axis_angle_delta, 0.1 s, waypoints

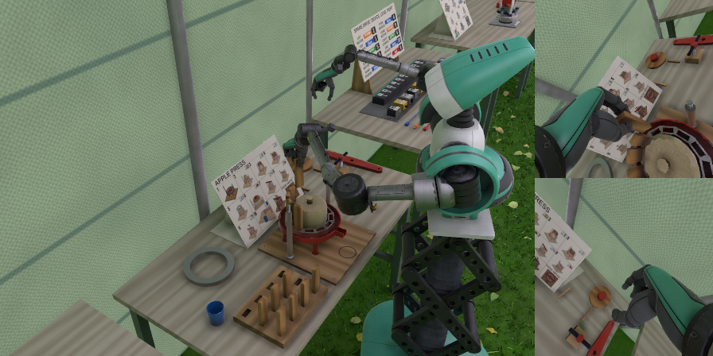R 491 -535 392, 0 0 -100, 99 -14 0, 27, tips 16 18 124, 15 77 125, 6 43 74, -10 40 66, -21 39 59. L 527 -158 298, 0 0 -100, -61 79 0, 9, tips 15 -35 125, 23 -59 125, 6 -59 126, -10 -43 56, -22 -42 51. Base. Camera 257 1374 1309, 21 -80 -57, -97 -22 -4

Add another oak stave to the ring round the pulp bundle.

right position: -0.1 0.0 0.0; rotation: -0.49 0.02 0.87 0.5; gripper: 2.7; thumb: 0.0 0.0 0.0; index: 0.0 0.0 0.0; middle: 0.0 0.0 0.0; ring: 0.0 0.0 0.0; little: 0.0 0.0 0.0
left position: 0.1 0.1 -1.2; rotation: -0.58 -0.67 0.45 0.4; gripper: 0.0; thumb: 0.1 -1.5 -0.5; index: -0.1 0.8 -0.3; middle: 0.0 0.8 -0.3; ring: 0.0 0.0 0.0; little: 0.0 0.0 0.0
base: 0.0 0.0 0.0
